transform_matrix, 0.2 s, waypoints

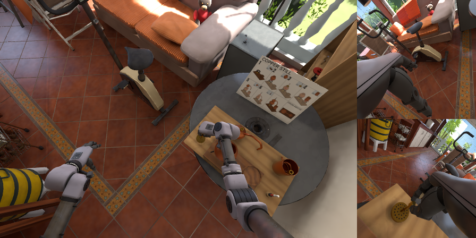R 460 -162 867, 2 4 -100, 50 87 5, 3, tips 14 31 124, 21 54 126, 5 45 63, -12 42 56, -28 39 51. L 340 411 985, 0 0 -100, -100 0 0, 96, tips 15 12 123, 26 -105 124, 5 -106 125, -16 -106 122, -40 -102 103. Base. Camera 216 -3 1777, 36 -2 -93, -5 -100 0
right matrix: -0.868 0.496 0.022 0.460 0.496 0.867 0.039 -0.162 0.000 0.045 -0.999 0.867; gripper: 0.003; thumb: 0.014 0.031 0.124; index: 0.021 0.054 0.126; middle: 0.005 0.045 0.063; ring: -0.012 0.042 0.056; little: -0.028 0.039 0.051
left matrix: 0.000 -1.000 0.000 0.340 -1.000 0.000 0.000 0.411 0.000 0.000 -1.000 0.985; gripper: 0.096; thumb: 0.015 0.012 0.123; index: 0.026 -0.105 0.124; middle: 0.005 -0.106 0.125; ring: -0.016 -0.106 0.122; little: -0.040 -0.102 0.103
base: 0.000 0.000 0.000

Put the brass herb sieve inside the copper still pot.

right matrix: -0.868 0.496 0.021 0.459 0.496 0.867 0.039 -0.162 0.001 0.044 -0.999 0.876; gripper: 0.000; thumb: 0.017 0.042 0.121; index: 0.020 0.045 0.122; little: -0.027 0.039 0.051
